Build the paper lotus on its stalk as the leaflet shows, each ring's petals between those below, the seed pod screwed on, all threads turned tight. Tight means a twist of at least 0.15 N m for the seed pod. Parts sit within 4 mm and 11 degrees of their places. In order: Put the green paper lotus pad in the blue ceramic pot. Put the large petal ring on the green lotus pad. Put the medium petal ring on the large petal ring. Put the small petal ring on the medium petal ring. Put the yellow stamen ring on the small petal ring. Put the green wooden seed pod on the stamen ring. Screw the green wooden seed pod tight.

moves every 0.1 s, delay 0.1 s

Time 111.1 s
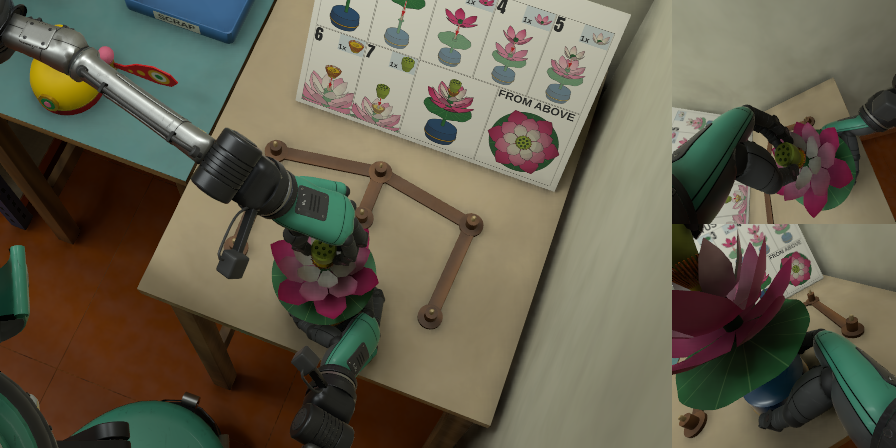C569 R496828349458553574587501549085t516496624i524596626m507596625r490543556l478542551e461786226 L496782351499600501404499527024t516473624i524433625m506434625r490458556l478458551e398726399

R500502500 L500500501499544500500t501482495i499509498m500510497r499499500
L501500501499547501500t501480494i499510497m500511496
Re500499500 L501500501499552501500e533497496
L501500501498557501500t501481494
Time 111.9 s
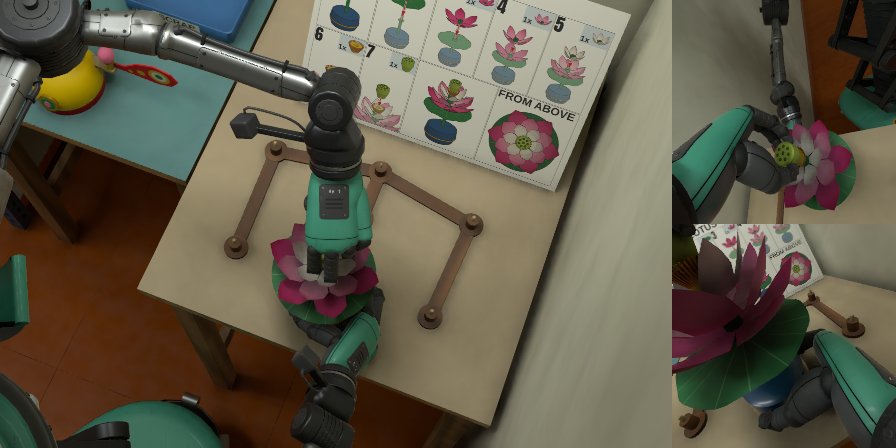C569 R495828349458553574587501549085t516496624i524596626m507596625r490543556l478542551e461786226 L496782352502600500510500599024t516472624i524433625m506433625r489457556l478458551e421724394

L500500499500559501500e546495474
L500500499500554501500t500488497i499506499m500507498e537491475
L500499500501543501500t500497500i500501500m500502500
L500499500501527501500t500501500i500499500m500499500
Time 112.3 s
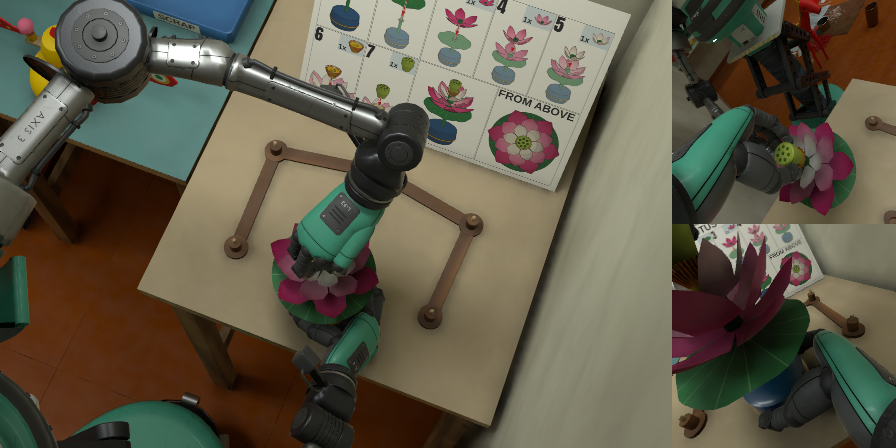C569 R496828349458553574587501549085t516496624i524596626m507596626r490543556l478542551e461786226 L496782351502600499585499553024t515473624i524433625m506433626r489457556l478458551e441721383

L500500500501502501500t500501500i500499500m500499500
L500500500500479501500t500501500i500498500m500498500
L500500501500460500500t500502500i500497500m500498500e478501516
L500500501500448500500m500497500
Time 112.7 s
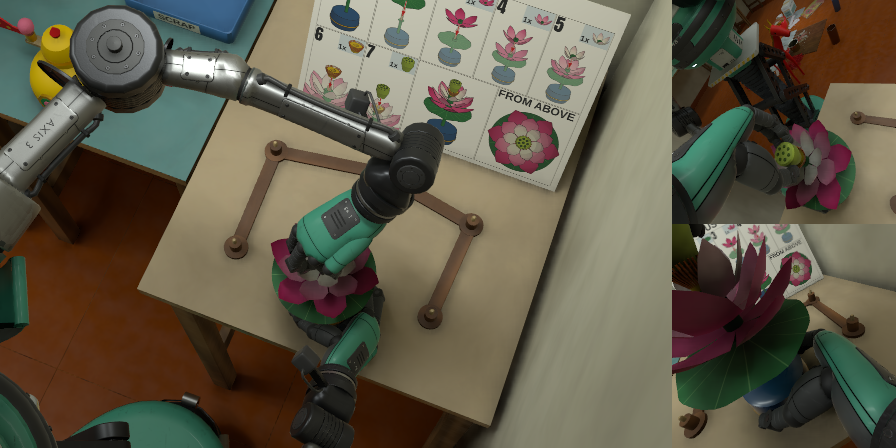C569 R496828349458553574587501549085t516496624i524596626m507596626r490543556l478542551e461786226 L496782351501600500582499558029t515475624i525431625m506431626r489457556l478458551e439722385

L499499500500442500500e458501525
L499499500499440500500
L499499500499439500500t500501500r500500503l500501501
Rt496524501i499488501 L499499500499439500500i499500500r500501504l501502505e446504519
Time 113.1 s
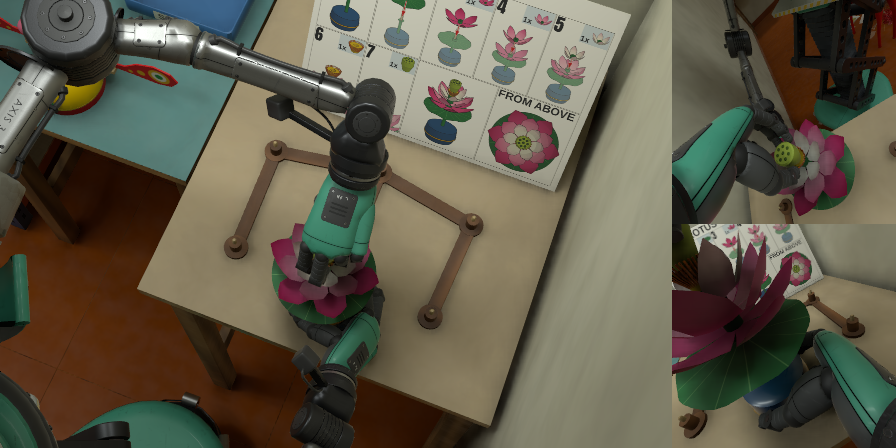C569 R496828349458553574587501549085t516496624i524596626m507596626r490543556l478542551e461786226 L496782352500600501514499599032t515476624i525429625m506429626r489457556l478458551e420723395

L499499500499441499500t500501500r500502507l501503505
L500499499500443499500r500501504l501502505
L500499499500448499500t500501500r500500503l500500503
L500498498499452499500r500500502l500499503
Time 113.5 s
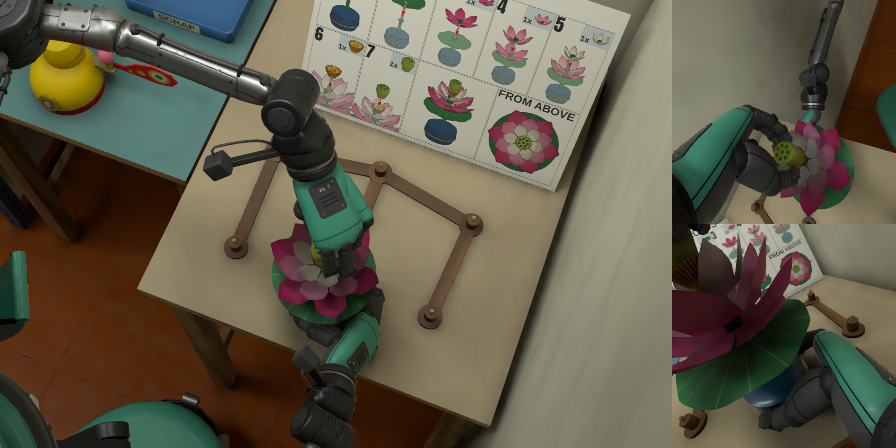C569 R496828349458553574587501549085t516496624i524596626m507596626r490543556l478542551e461786226 L496782352499600501444499583033t515477624i524429625m506428626r490459562l478461556e406725398

L500499499499454499500l501500502
L500500499500454499500r500500502
L501500499501455500500r500501501
L501499499501453500500r500501501l500500501
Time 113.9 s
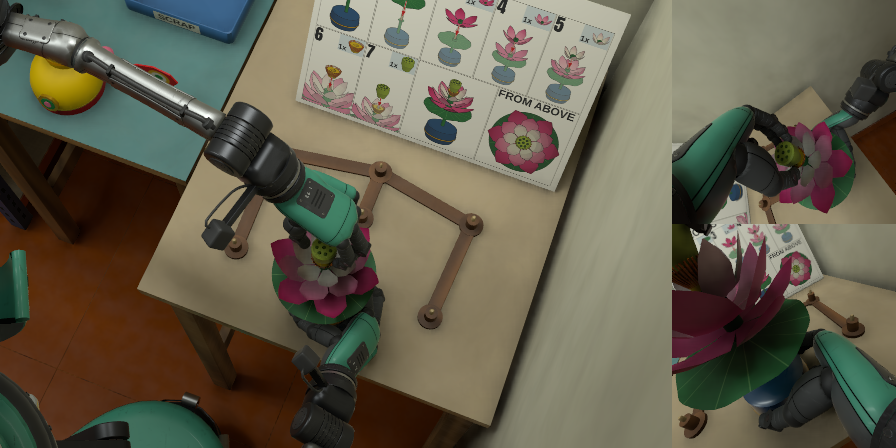C569 R496828349458553574587501549085t516496624i524596626m507596626r490543556l478542551e461786226 L495782352500600499402500522034t515478624i524429625m506428626r490459565l479461559e398727399

L501499499501450500500
L501499499501446500500e541486496
L501499499501442500500r500500501
L502499499501440500500e562481481
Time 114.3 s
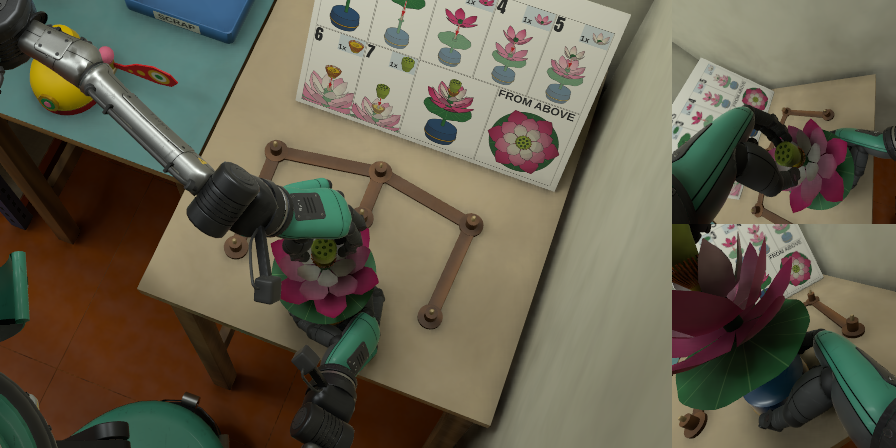C569 R496828349458553574587501548085t516496624i524596626m507596626r490543556l478542551e461785226 L495782351500600499413499452034t515478624i524429625m506428626r490460566l478461560e413723397

L501500499501439501500e563481475
L501500500501439501500
L501500499501441502500e549489471
L500500499501448502500t500496500i500504500m500506499e539483471
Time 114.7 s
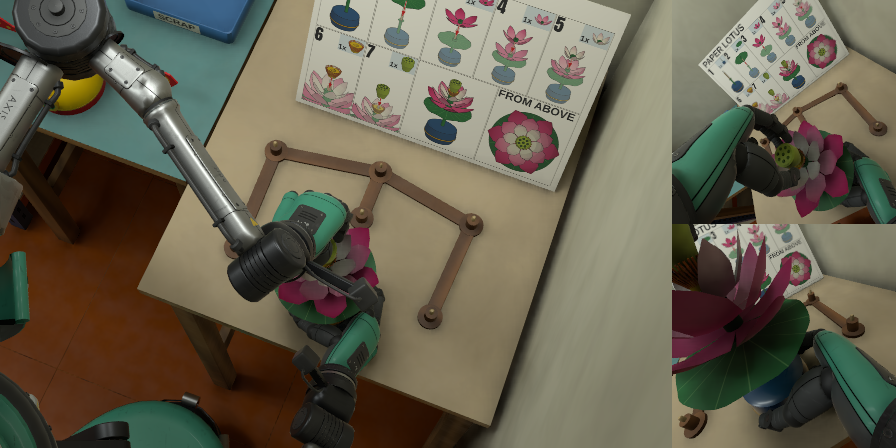C569 R496828349458553574587501549085t516496624i524596626m507596626r490543556l478542551e461786226 L496782351501600499480499402034t515478624i524429625m506428626r490460566l478461560e435717387

L500499499501458502500t500495500i500505500e527481476
L500499499501475501500t500495500i500505500m500506500
L500499500500500501500t499500500i500501500m500501500e502492496
L499500500500523501500t501490498i499505499m500506498r500500499l500500499e490494506
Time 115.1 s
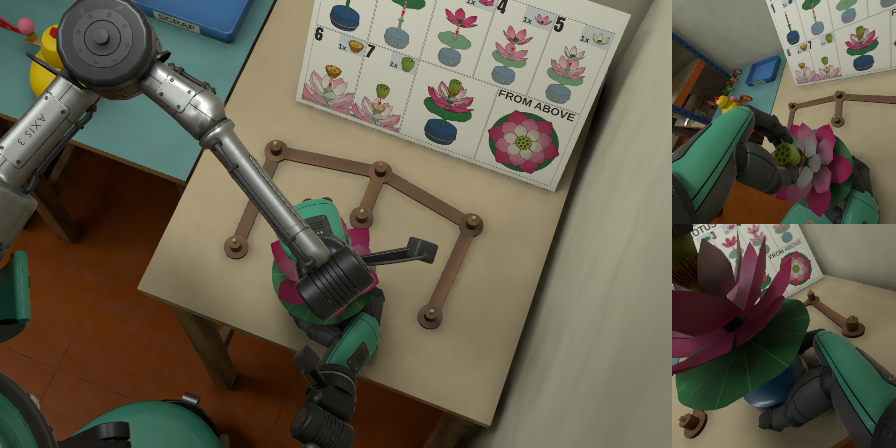C569 R496828349458553574587501549085t516496624i524595626m507596626r490543556l478542551e461786226 L496782351501600500529500404027t515475625i524432626m506432626r490460566l478461560e442713380

L499500500500540500500t502478493i498511497m499511495r500500497l501500497
L499501500500550500500t503468488i498516495m499516493e468499521
L499500500500555500500r500500497l501499497
L499500500500557500500t502470488i498517494m500516494r500500497l501500497
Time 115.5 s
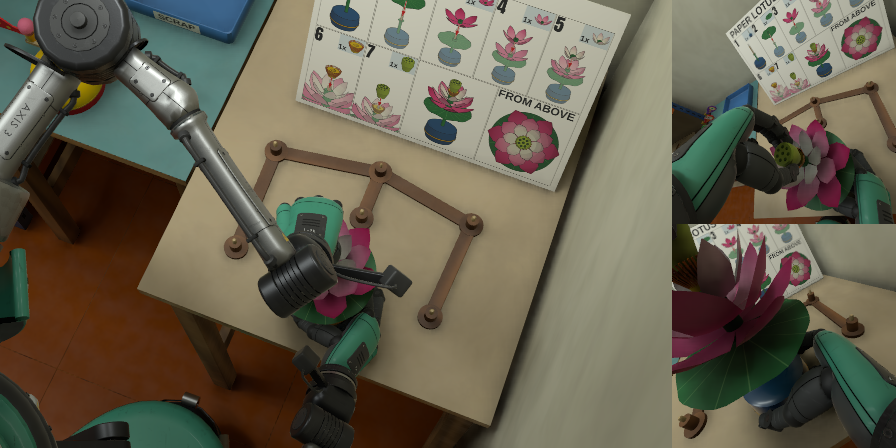C569 R496828349458553574587501548085t516496624i524596626m507596626r490543556l478542551e461786226 L496782351500600500481500402023t516472624i523433625m506434625r490460564l479461558e434711386

L500500501499558500500l501500498
L500500501499558500500r500500497l500500498
L499500501500557499500
L499500501500555499500r500499497l500500498
